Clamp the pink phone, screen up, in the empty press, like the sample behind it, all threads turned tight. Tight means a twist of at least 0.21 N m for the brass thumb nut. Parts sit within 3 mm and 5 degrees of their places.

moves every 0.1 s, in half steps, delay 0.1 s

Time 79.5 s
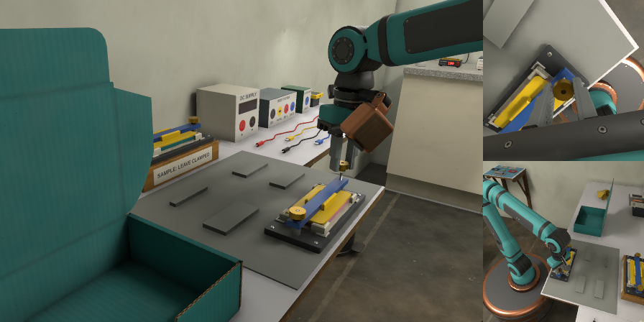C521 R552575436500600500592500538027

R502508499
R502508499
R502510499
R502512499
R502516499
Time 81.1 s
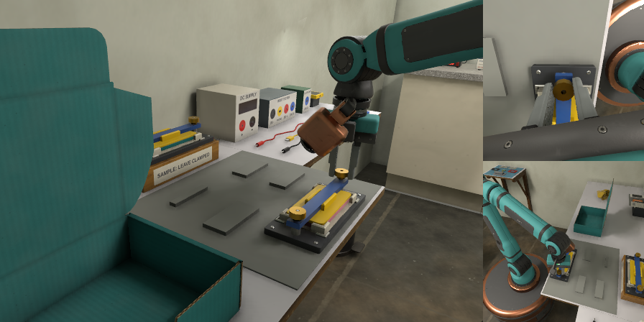C521 R553579436500600500585500447027

R500502500500632500500
R500502500500632500500
R500502500500632500500
R500502500500632500500
R500502500500632500500
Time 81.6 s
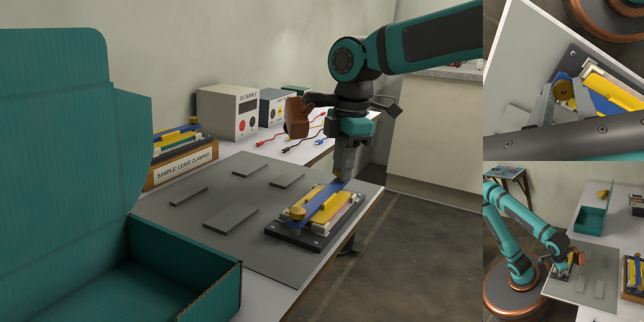C521 R553579436500600500498500400027

R500502500500632500500
R500502500500632500500
R500502500500632500500
R500502500500632500500
R500502500500632500500
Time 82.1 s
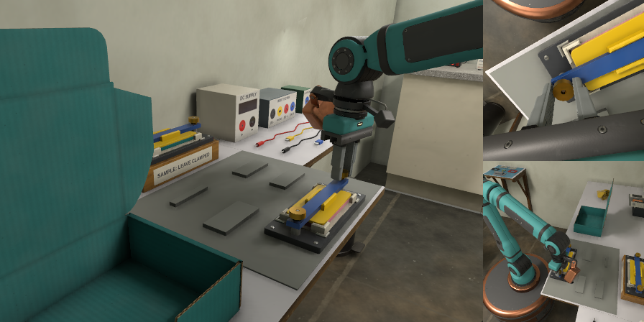C521 R553579436500600500413500450027

R500502500500632500500
R501502502500632500500
R501502502500630500500
R501502502500630500500
R501502502500632500500
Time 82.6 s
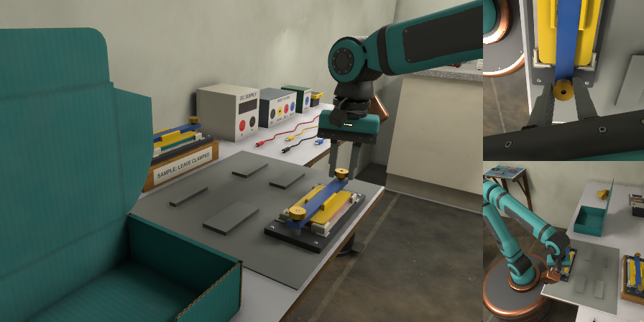C521 R552579436500600500412500548027

R501502502498632501500
R500502500498632501500
R502502499500632500500
R502500499500632500500
R502500499498632501500
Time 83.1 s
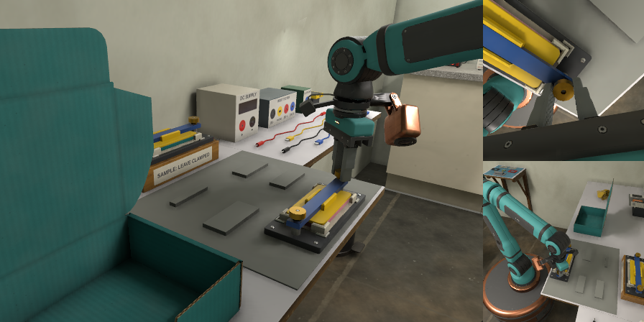C521 R552579436500600500496500600027

R502500499498624501500
R502500499500586500500
R502500499500542500500
hold
hold
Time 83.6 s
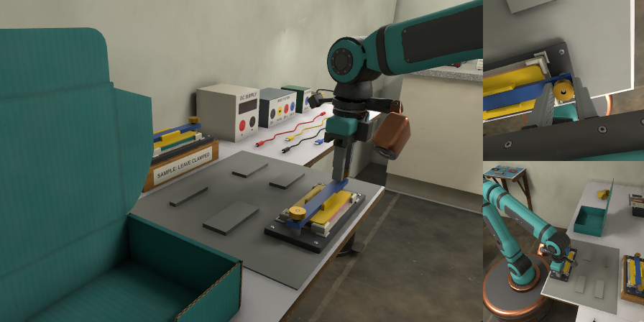C521 R552579436500600500560500580027

hold
R502500499500500500510
hold
hold
hold
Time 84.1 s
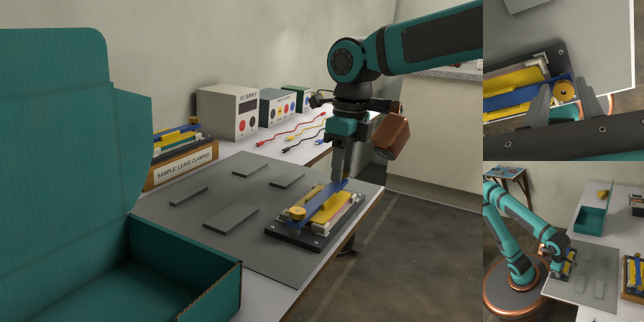C521 R552579436500600500561500579037

R502498499500476500500
R502498499500432500500
R502498499500392500500
R502498499500374500500
R502498499500370500500
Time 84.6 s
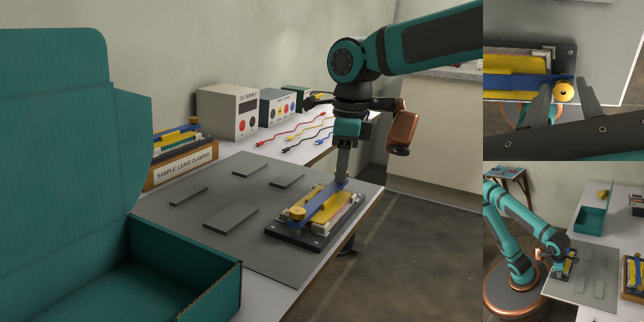C521 R552579436500600500510500599037

R502498499500370500500
R502498499500368500500
R502498499500368500500
R502498499500370500500
R502498499501370502500
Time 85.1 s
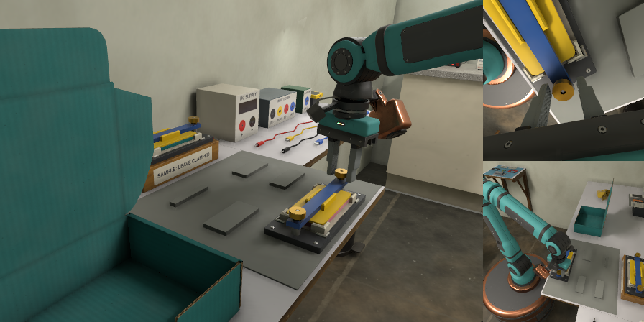C521 R553579436500600500420500560037

R502498499501370502500
R502498499501370502500
R502498499500370500500
R502498499500370500500
R502498499501370502500
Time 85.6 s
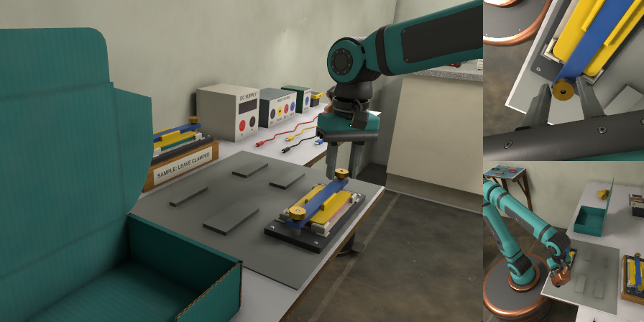C521 R552579436500600499407500463037

R502498499501370502500
R502498499501368502500
R502500499500368500500
R502500499500370500500
R502498499500370500500
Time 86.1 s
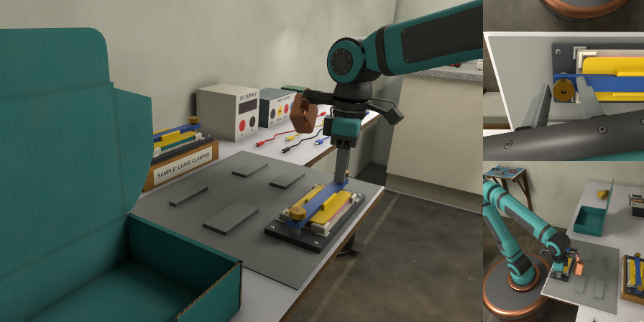C521 R552579436500600500484500401037

R502498499501370502500
R502498499501370502500
R502498499500370500500
R502498499500370500500
R502498499500370500500
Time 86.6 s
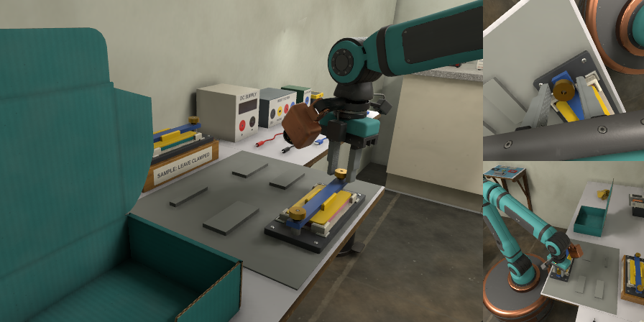C521 R552579436500600501576500435037

R502498499500370500500
R502498499499368498500
R502498499499368498500
R502498499499394498500
R502498499500438500500
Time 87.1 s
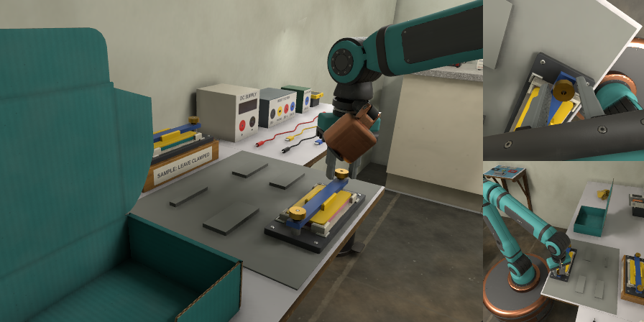C521 R553579436500600500596500529037

hold
hold
R502498499500500500478
hold
hold
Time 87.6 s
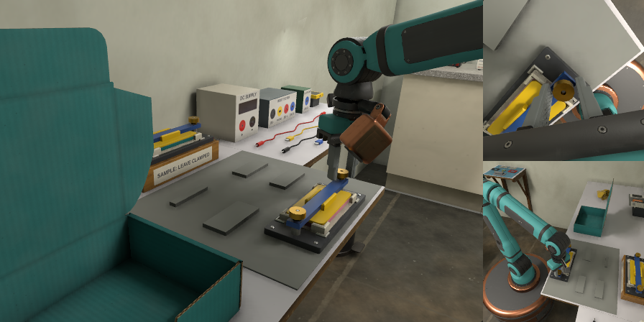C521 R552579436500600500592500539027

hold
R502498499500526500500
R502498499500570500500
R502498499500608500500
R502498499500626500500
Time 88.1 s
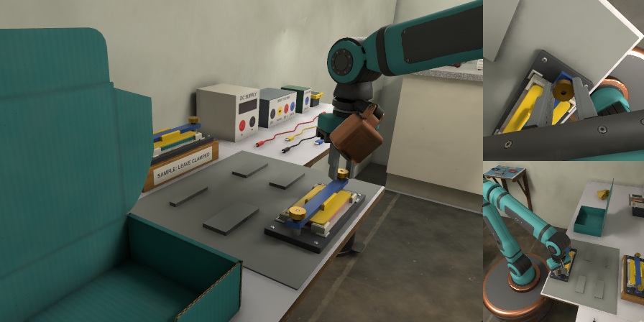C521 R553579436500600500600500505027

R500498500500630500500
R500498500500630500500
R500498500500630500500
R500498500501630502500
R500498500501630502500
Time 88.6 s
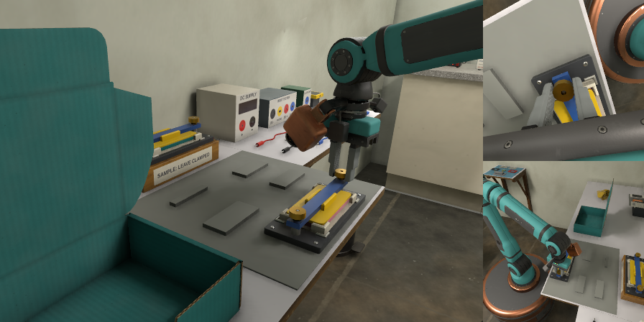C521 R553579436500600500556500417027

R500498500501630502500
R500498500500630500500
R500498500500632500500
R500498500500632500500
R500498500500630500500
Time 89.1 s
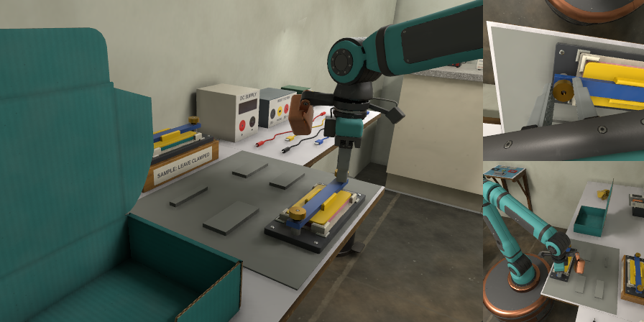C521 R553579436500600500458500409027

R500498500502630499500
R500498500502630499500
R500498500500632500500
R501498502500630500500
R501498502500630500500
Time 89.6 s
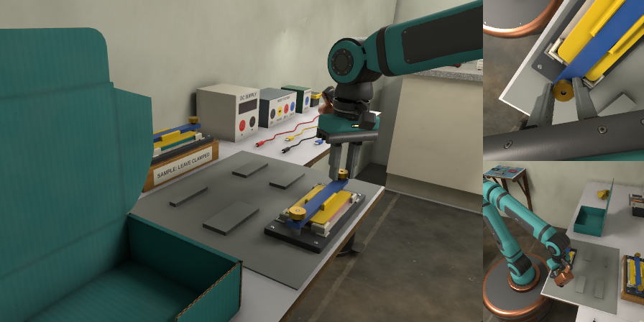C521 R553579436500600500401500489027

R501498502502630499500
R501498502500632500500
R501498502500632500500
R501498502500630500500
R501498502500630500500
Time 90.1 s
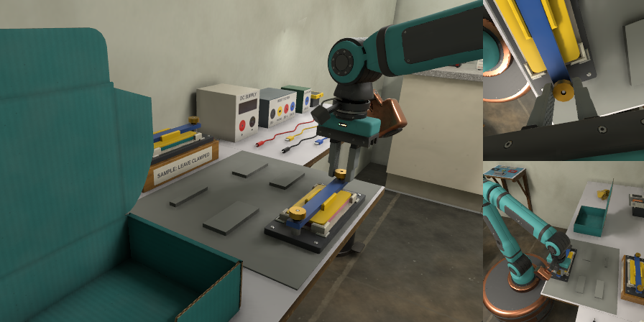C521 R552579436500600500439500580027

R503498501500630500500
R502496499500630500500
R502496499500630500500
R502496499500632500500
R502496499498606501500
